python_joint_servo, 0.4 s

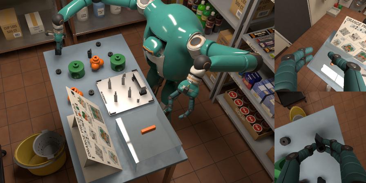R joints 76 71 -71 69 -91 76 -43, 562 -454 76, 15 -6 -99, -53 -85 -3, 14, tips 0 -16 145, 12 14 146, -12 16 146. L joints 75 119 -46 112 -86 71 -49, 425 503 379, 65 20 -74, 31 -95 1, 39, tips 0 29 146, 12 -27 147, -12 -27 147. Torso joints 487. Base. Camera 977 906 1376, -38 -47 -79, -80 60 3
right.servo_j([1.325, 1.239, -1.246, 1.204, -1.581, 1.320, -0.752])
right.gripper.move(0.014)
right.move_thumb(0.000, -0.016, 0.145)
right.move_index(0.012, 0.014, 0.146)
right.move_middle(-0.012, 0.016, 0.146)
left.servo_j([1.317, 2.074, -0.798, 1.952, -1.506, 1.241, -0.860])
left.gripper.move(0.039)
left.move_thumb(0.000, 0.029, 0.146)
left.move_index(0.012, -0.027, 0.147)
left.move_middle(-0.012, -0.027, 0.147)
torso.move(0.487)
base.move(0.000, 0.000, 0.000)

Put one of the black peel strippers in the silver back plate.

right.servo_j([1.289, 1.378, -1.232, 1.623, -1.834, 1.123, -0.297])
right.gripper.move(0.000)
right.move_thumb(0.000, -0.004, 0.140)
right.move_index(0.012, 0.006, 0.143)
right.move_middle(-0.012, 0.005, 0.142)
left.gripper.move(0.040)
left.move_index(0.012, -0.028, 0.147)
left.move_middle(-0.012, -0.028, 0.147)
